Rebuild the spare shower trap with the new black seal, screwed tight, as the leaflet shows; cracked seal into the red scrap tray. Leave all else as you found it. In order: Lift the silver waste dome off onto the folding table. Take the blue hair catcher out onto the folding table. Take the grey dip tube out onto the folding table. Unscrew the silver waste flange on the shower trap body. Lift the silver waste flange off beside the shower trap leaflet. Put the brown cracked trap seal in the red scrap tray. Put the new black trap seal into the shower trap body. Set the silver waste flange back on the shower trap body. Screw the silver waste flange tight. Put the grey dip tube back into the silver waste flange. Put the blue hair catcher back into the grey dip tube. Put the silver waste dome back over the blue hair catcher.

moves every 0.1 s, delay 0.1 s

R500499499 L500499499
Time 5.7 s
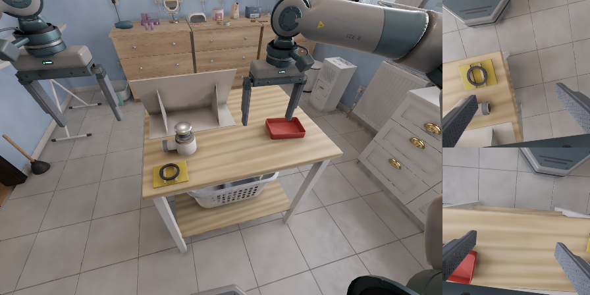C546 R533585362500600500402500483128e612529332 L413574349500600500402500482128e357520286

R493501502500503500500 L501501500498498500500
R481504506500507500500 L503505502496494499500
R465508512500512500500 L505510505492488498500
R450512518500517500500 L507515508489483496500
R440515521500520500500 L509518509486480495500
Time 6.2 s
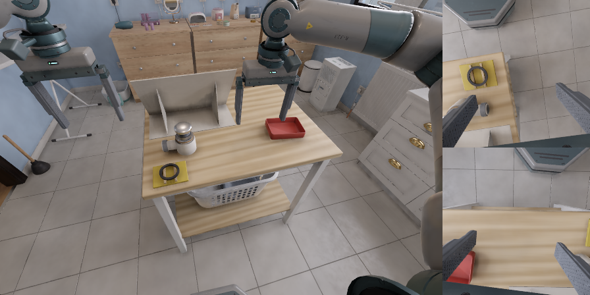C546 R525588366500600499400500493128e604529337 L414577350502600493404500473128e359521290

R435516523501522500460 L510519510485479494476
R433516523501523500460e433503524 L511519510485479494500
R433516524501523500460e431504521 L511518510486479493500
R433516524501523501500e431503517 L512518511487479492500
R433516524501523501500e430507514 L512518511487478491500
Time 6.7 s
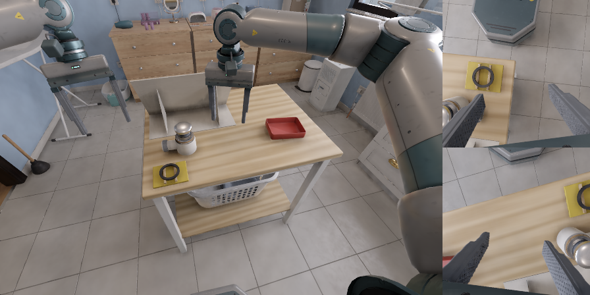C547 R500594375501600499403501523086e579530346 L418584354515596476415500447104e365526297

R432516524502523501500 L513518512488478490500
R433516524502523500500 L513518512488478489500
R433517524501523500500 L514517513489478489500
R434516523501523500500 L514517514490478488500
R442514520501520501500 L514517515491478487500
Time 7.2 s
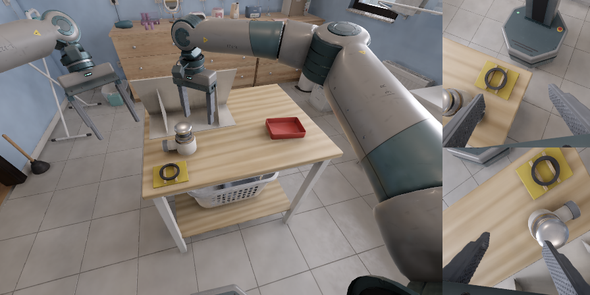C546 R474603382501600499414501551086e550536346 L423594356536588468434500424104e367537298

R453511516502517501500 L514517515491478487500
R469507511502511501500 L514517515492478486500e499526503
R484503506 L515516516492478486500
L514516517494478485500
L514516517494478485500
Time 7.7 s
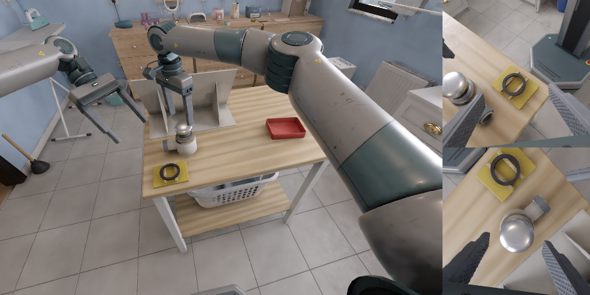C547 R462604390500600500423501564086e536536347 L429598366560575473459500409104e366545301

L513516518495478485500
L512516518496478485500
L512516519497478484500
L512515519498478484500
L512515519499478484500
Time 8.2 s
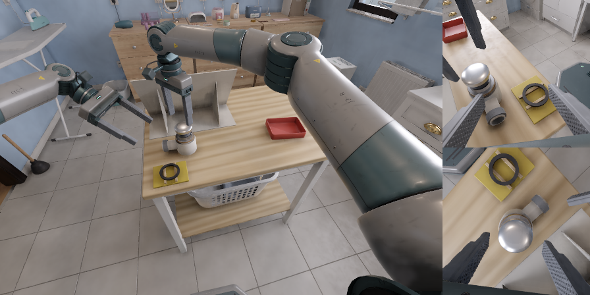C547 R461604390500600500423500564086e536536347 L433605373580559489487500401104e362557297

L511515520500478484500
L511515520501478484500
R501499499 L510515520502478484500e490532480
L509513518502480485500
L506510515502483488500
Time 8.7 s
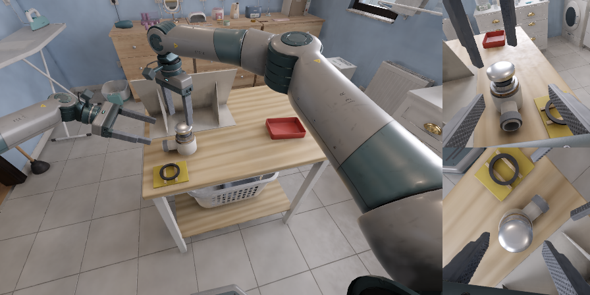C547 R461604390500600500423500564086e536536348 L437611381590541514515500401104e357568289

L505506510502488492500
hold
L502501501501497498500
hold
hold
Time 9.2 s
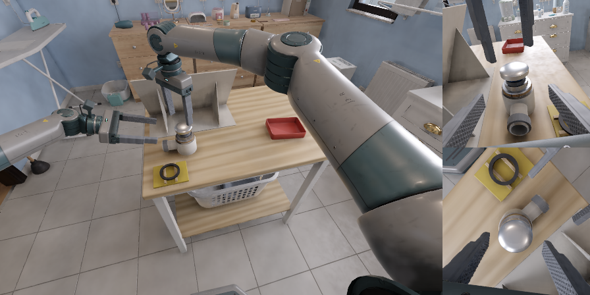C547 R461604390500600500423500564086e536536348 L438613384591534524526500403104e356573286

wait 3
L502498499
R502498498 L503498498
hold
L502498498
hold
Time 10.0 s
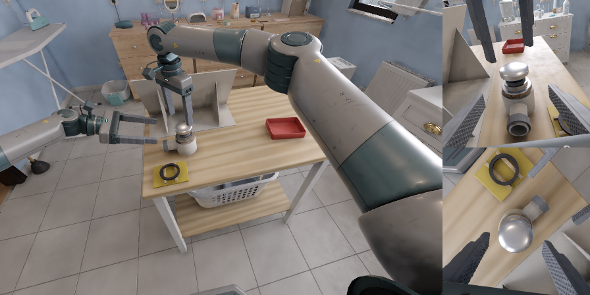C547 R461604390500600500423500564086e536536348 L439613384591534524526500403104e356573286

R502498499
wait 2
R503510500
R503520501
R503530501
R502531501
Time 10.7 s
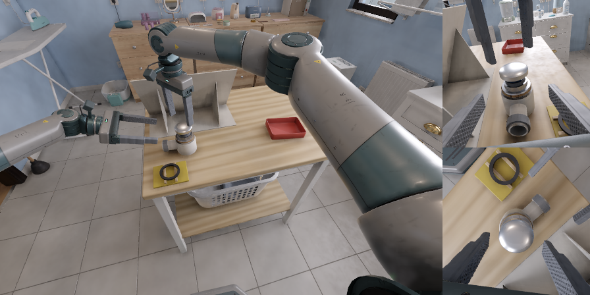C546 R462607390500600500423500564086e536539348 L439613384591534524526500403104e356573286

R502526500
R502519499
R501511499
hold
hold
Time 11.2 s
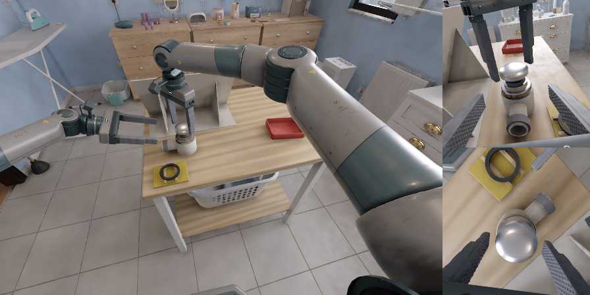C547 R462616390500600500423500564086e537543348 L439613383591534524526500403104e356573286

hold
R502499498500501500460
R502499498500501500460
R502499499500500500460
R501499499500500500490
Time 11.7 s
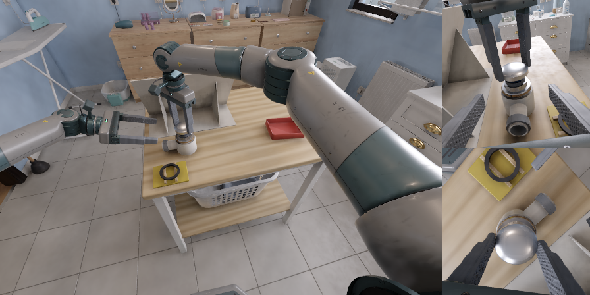C547 R462617390500600500423500564067e537543348 L439613384591534524526500403104e356573286

R501499499500500500490
R501499499500500500490
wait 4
R501484499 L509508502
R505472498500501500500 L517519504
R520469498500507501500 L526530507500501500500
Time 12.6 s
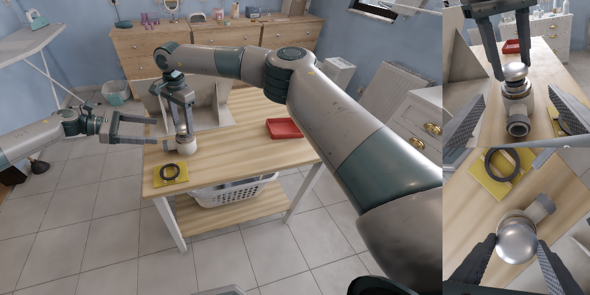C547 R462615390500600500423500564067e537542348 L439614384591534524526500403104e357574287

R540478498500514501500 L531537508
R559495498500520500500 L534540509500501500500
R570510497499523500500 L535541509
R573523497499525500500e567507502 L534537509
R571532496499525500500e565512499 L532532509
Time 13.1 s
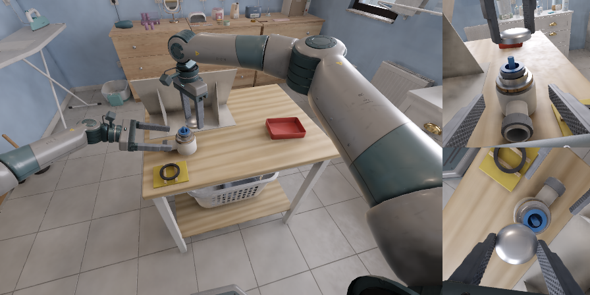C546 R479611390500600501438500579067e558539350 L451629387591534523524500403104e366584294

R565541496500523500500e556519498 L530525507
R557550496500519500500 L527518506
R545559497500515500500 L524513506500500501500
R532564498499511500500 L522510505
R519557498 L515506503
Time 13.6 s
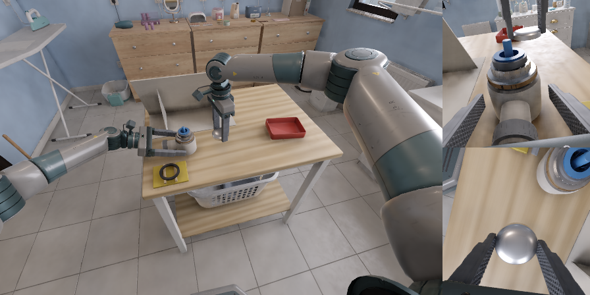C547 R501629389500600500462500592067e576548348 L462638390591534522524500403104e374589298

R510545499500503500500 L509503501
R504530498
R501519499
hold
hold
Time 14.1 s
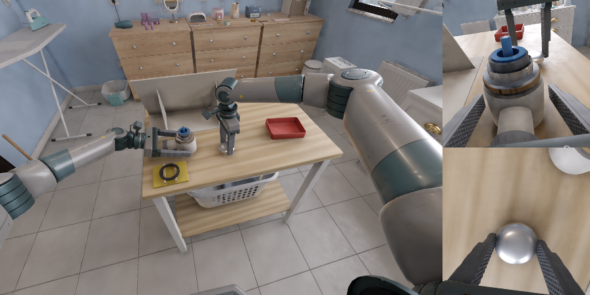C547 R505644388500600500466500594067e577556348 L465639391591534522524500403104e375590299

R500501500
R500500499 L500498499500500500460
L500498499501500500460
L500498499501500500460
L501499499500500500490
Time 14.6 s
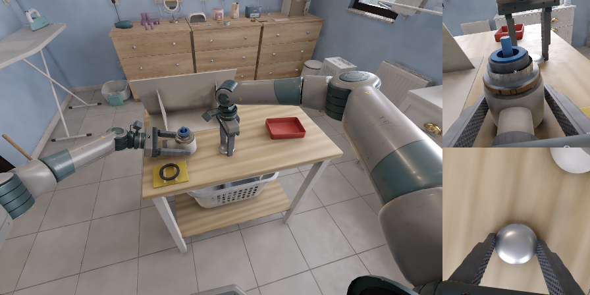C547 R505645389500600500466500594067e577556348 L465639391591534522524500403083e375590299

R501499499500500500520 L501499499500500500490
L501499499500500500490
L501500499
hold
hold
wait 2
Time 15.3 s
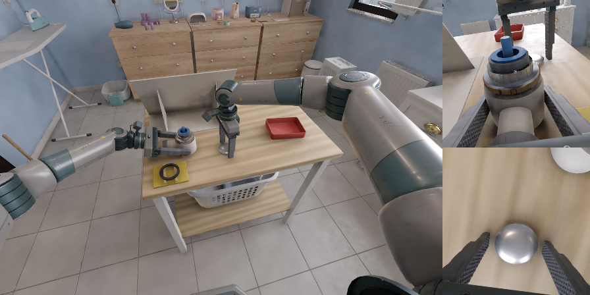C546 R505645389500600500466500594087e577556348 L465639391591534522524500403083e375590299

hold
hold
R499499499
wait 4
R500486499
R496472499500501500500
R483458500500504500500
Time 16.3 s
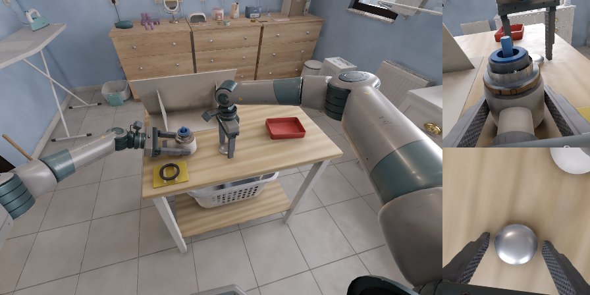C546 R504644389500600500466500594087e577555348 L465639391591534522524500403083e375590299

R467453500500508500500
R451453500500512500500
R442455501500514500460 L500500499
R437458501500515500460e437477503
R436459501501515500463e433479501
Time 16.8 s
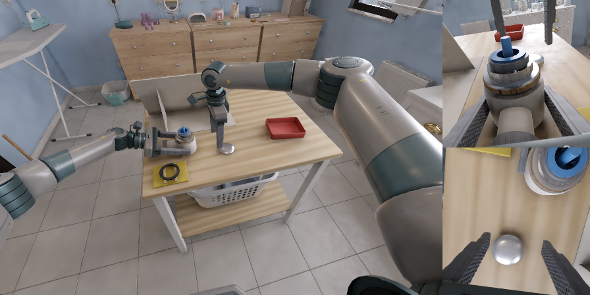C546 R490627390500600500478500597054e562546350 L465639391591534522524500403083e375590299

R436460500501515500500
R438461500501514500500
R448467500500512500500
R460474500500509500500
R476484499
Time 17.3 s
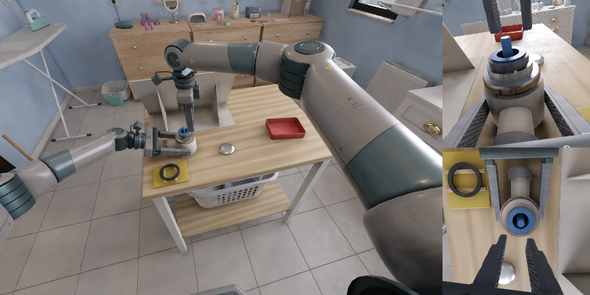C546 R466613390500600500496500600032e539539349 L465639391591534522524500403083e376590299

R488491499501503501500
hold
hold
hold
hold
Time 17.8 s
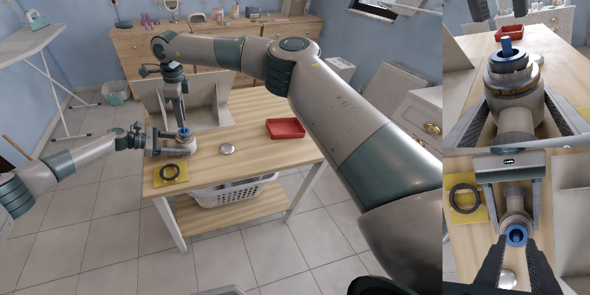C546 R462610390500600500500500600032e536538348 L465639391591534522524500403083e376590299

R501507500
R501515500
R501521499
R501521499
R502517499
R502513499
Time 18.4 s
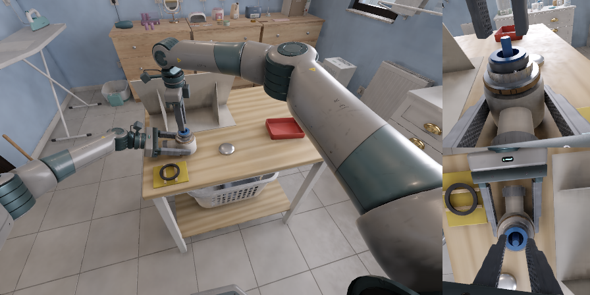C546 R462616390500600500500500600032e536542348 L465639391591534522524500403083e376590299

hold
R501504499
hold
hold
R501499499500500500468
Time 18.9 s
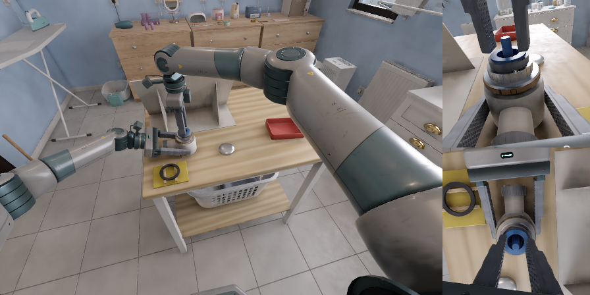C546 R462619391500600500500500600032e536544348 L465639391591534522524500403083e376590299

hold
hold
hold
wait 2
R501485499
R502470498
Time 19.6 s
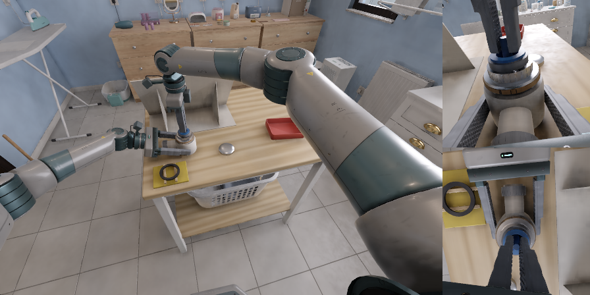C546 R462618391500600500500500600011e536543348 L465639391591534522524500403083e376590299

R510456495
R521455490
R537476485
R548504481
R548534480
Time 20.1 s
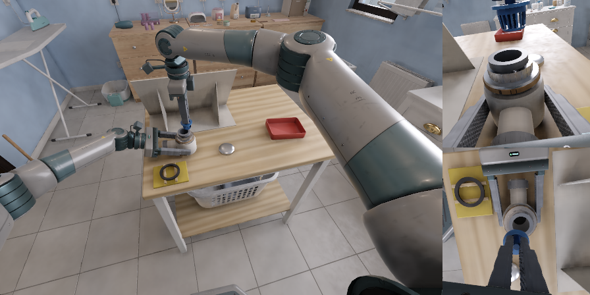C546 R470606387500600501500499600011e547536349 L465639391591534522524500403083e376590299

R541554483
R529565487
R519568491
R510558494e504531502
R506545496
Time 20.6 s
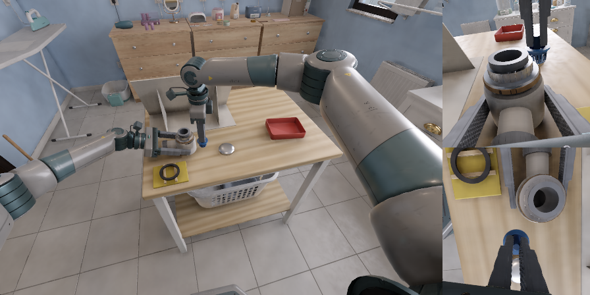C546 R481629382500600500500500600011e559548350 L464639391591534522524500403083e375590299

R502530498
R501519499
R501511499
R501505499500500500521
hold
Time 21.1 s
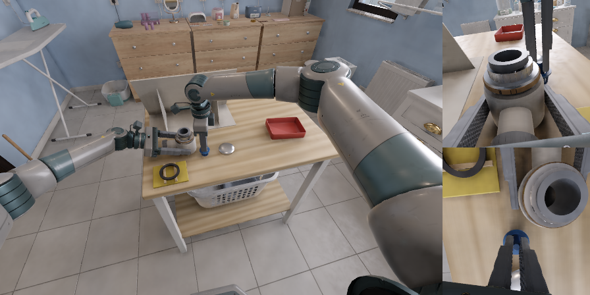C546 R481640379500600500500500600022e559554347 L464641388591534523524500403083e375592296

hold
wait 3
R500488499
R499475500
R494458502500503500500
R487449505500507500500
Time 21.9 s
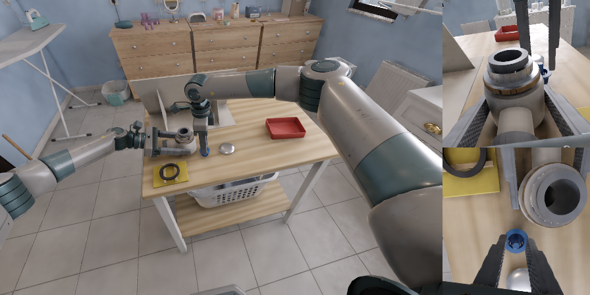C546 R481636379500600500500500600032e559551347 L464641388591534523524500403083e375592296

R476451509500512500500
R466460513500517500536
R459471516500520500500
R458479516500521500500
R464485514501519500500
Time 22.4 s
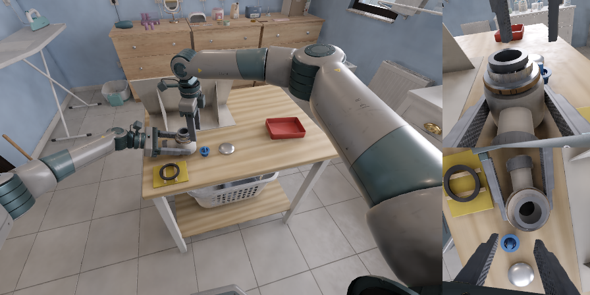C546 R470621384500600499518500598068e544544347 L464641388591534523524500403083e375592296

R472489510501514500500
R483494506501509500500
hold
hold
hold
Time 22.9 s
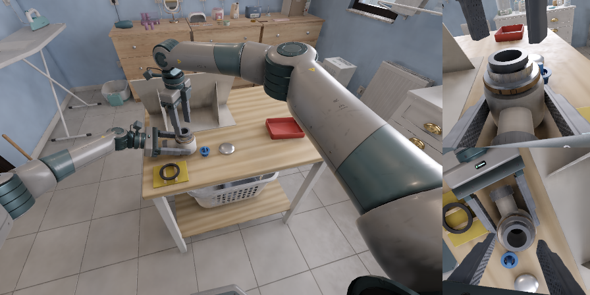C546 R461617387500600500534500594068e535544345 L464641388591534523524500403083e375592296

hold
R502507499
R502515500
R502519499
R501517500
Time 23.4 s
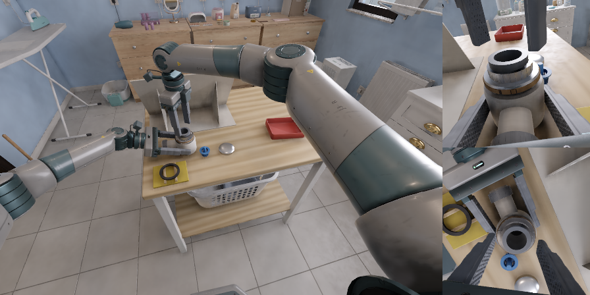C546 R461621387500600500534500594068e535546345 L464641388591534523524500403083e375592296

R501511499
hold
hold
hold
R501499499500500501460
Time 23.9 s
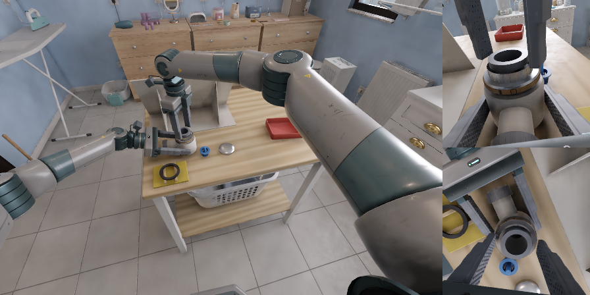C546 R461624387500600500534500594068e535547345 L464641388591534523524500403083e375592296

R501499499500500501460
R501499499500500500460
R501499499500500500490
R501499499500500500490
R501499499500500500490
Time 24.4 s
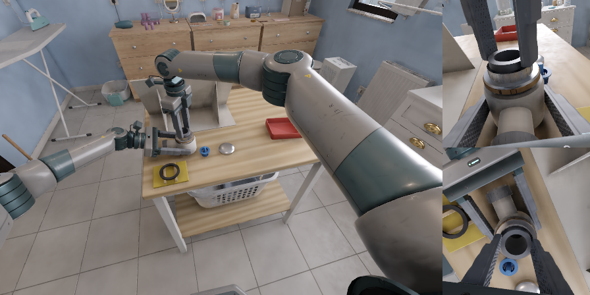C546 R461624387500600500534500594048e535547345 L464641388591534522524500403083e375592296

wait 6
R502499499
hold
hold
hold
hold
R501486499
R501470499
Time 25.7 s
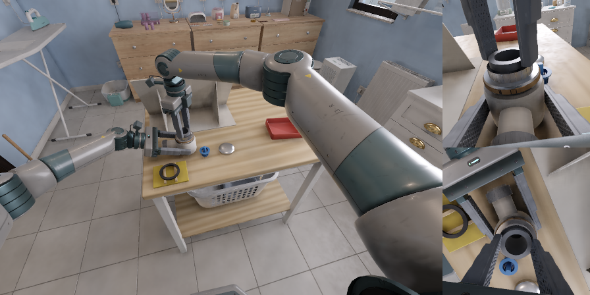C546 R461624387500600500534500594048e535547345 L464641388591534522524500403083e375592296

R501450499
R503438497
R509437492500502500500
R517447484500505500500
R531473472500509500500
